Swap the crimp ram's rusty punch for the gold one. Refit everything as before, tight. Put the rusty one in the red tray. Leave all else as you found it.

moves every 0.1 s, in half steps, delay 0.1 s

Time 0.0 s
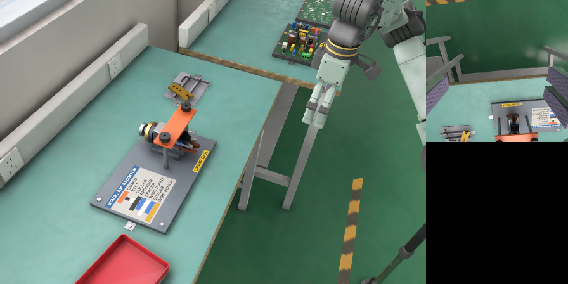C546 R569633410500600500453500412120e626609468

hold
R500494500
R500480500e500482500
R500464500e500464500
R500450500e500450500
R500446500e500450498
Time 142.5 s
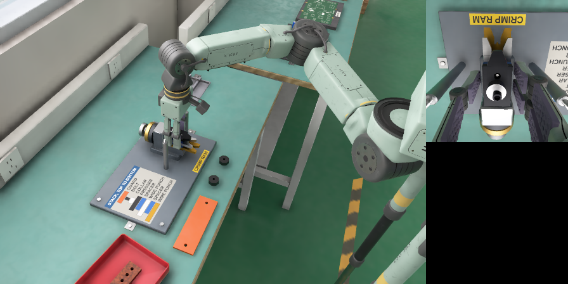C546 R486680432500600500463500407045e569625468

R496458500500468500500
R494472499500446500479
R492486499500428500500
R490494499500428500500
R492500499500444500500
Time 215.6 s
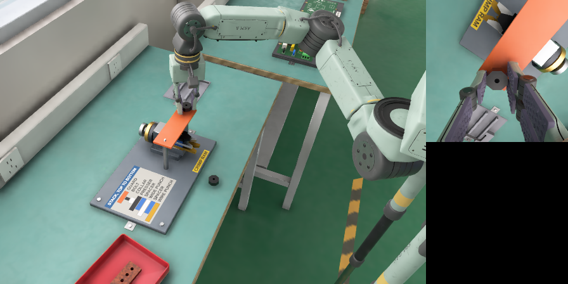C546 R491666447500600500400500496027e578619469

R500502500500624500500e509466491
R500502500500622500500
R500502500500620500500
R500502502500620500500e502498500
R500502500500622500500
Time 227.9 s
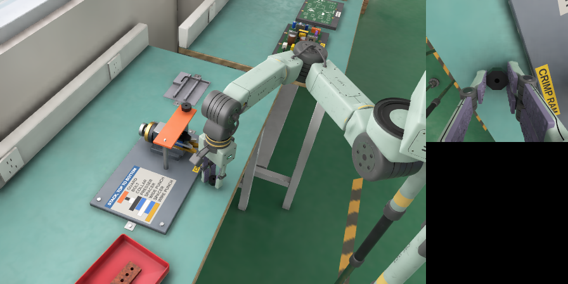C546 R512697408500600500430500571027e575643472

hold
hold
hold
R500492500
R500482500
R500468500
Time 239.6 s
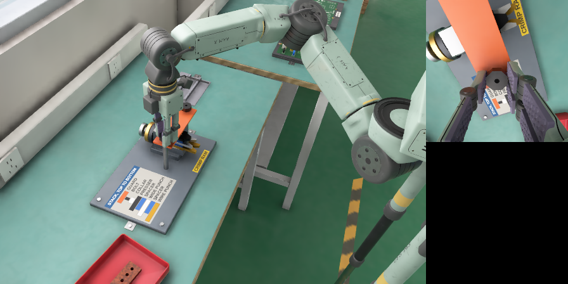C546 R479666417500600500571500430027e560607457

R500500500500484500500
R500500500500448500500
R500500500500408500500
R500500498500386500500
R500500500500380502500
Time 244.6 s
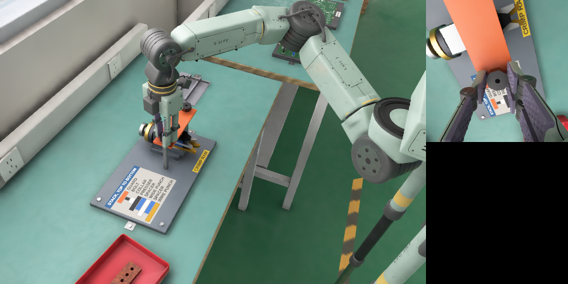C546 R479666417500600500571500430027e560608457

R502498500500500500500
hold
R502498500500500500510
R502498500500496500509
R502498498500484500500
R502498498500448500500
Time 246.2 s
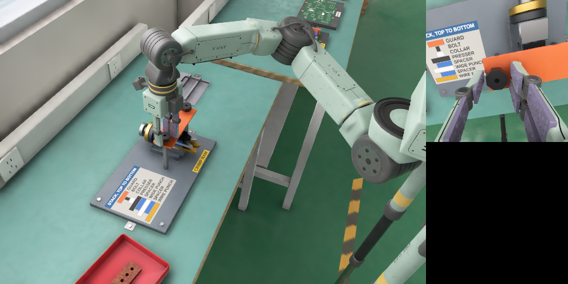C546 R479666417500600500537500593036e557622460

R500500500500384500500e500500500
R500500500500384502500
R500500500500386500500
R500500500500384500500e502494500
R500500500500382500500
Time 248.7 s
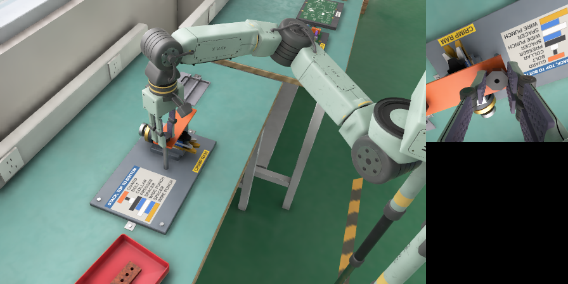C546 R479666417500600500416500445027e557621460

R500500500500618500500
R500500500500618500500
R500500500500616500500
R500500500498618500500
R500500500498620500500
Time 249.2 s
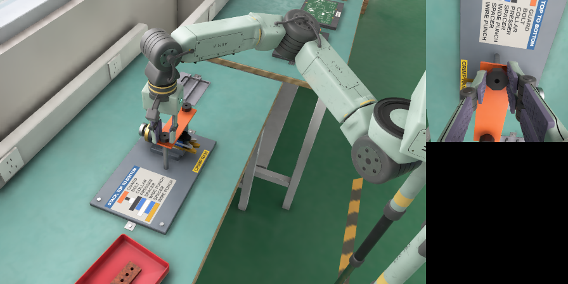C546 R479666417500600500410500544027e559614459

R500500500500618500500e504492500
R502500500500618500500
R502500500500620500500e500504502
R502500500500618500500e500504502
R502500500500616500500
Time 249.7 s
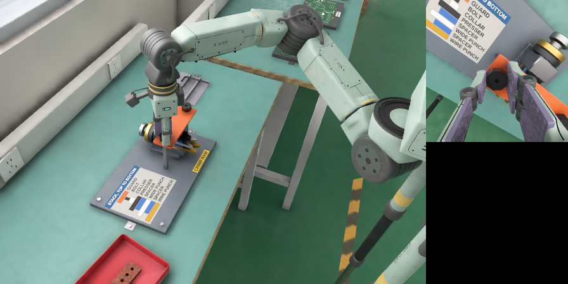C546 R479666417500600500492500600027e559613458

R502500500500620500500e502498500
R502500500498618500500e502502502
R502500500498618500500e500510504
R502500500500618500500e500506502
R502500500498618500500
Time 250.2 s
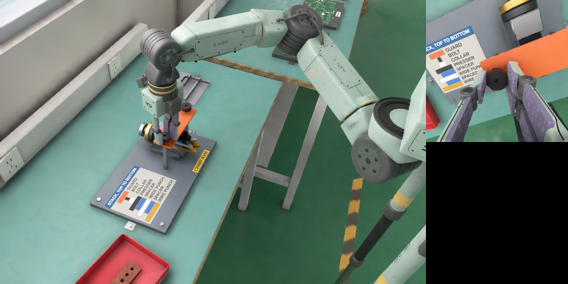C546 R479666417500600500583500556027e559612458

R502500500498618500500e500504502
R502500500500616500500e500504502
R500500500500610500500
R500500500500576500500
R500500500500534500500
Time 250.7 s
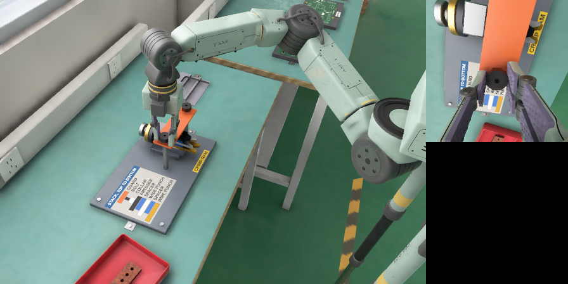C546 R479666417500600500595500470027e559611458

hold
hold
R500500500500504500515
hold
hold
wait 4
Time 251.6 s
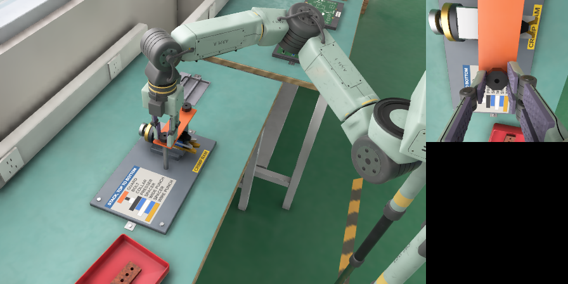C546 R479666417500600500594500467030e560610457

hold
R500498500
R500492500
R500480500
R502464500
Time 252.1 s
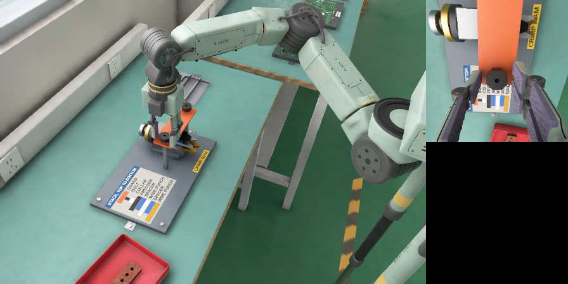C546 R479665417500600500594500466042e560610457

R508450497
R527442493e519484504
R551438488500500500538e528496515
R578436481e547492523
R598438477e562478519
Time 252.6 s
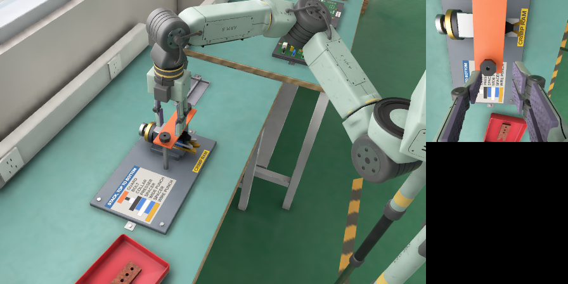C546 R486651415500600500594500466043e566606459

R608440474e572470516
R598448477e566474511
R574460482e549480507
R549474489e531488505
R525488493
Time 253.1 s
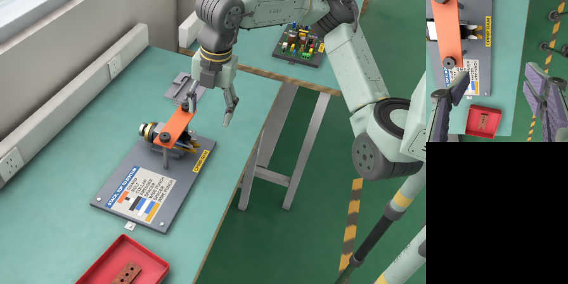C546 R509638410499600500594501466080e580600462

hold
R500500500
hold
hold
hold
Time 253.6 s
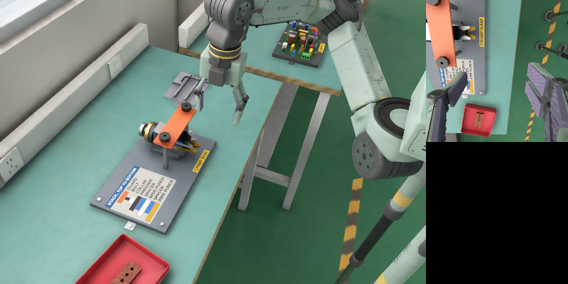C546 R511637409500600500594500466080e581600462

hold
hold
hold
hold
hold
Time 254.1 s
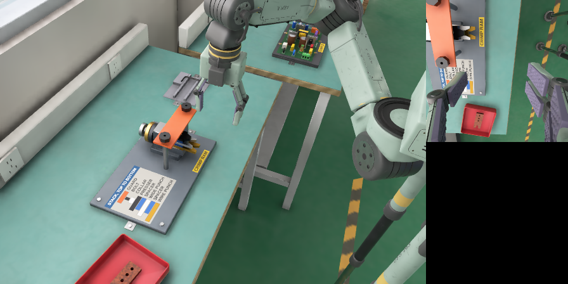C546 R511637409500600500594500466080e581600462

hold
hold
hold
hold
hold
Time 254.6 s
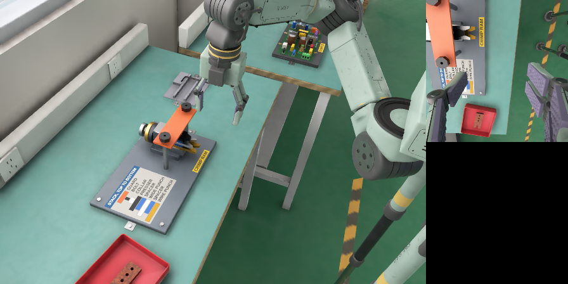C546 R511637409500600500594500466080e581600462

done
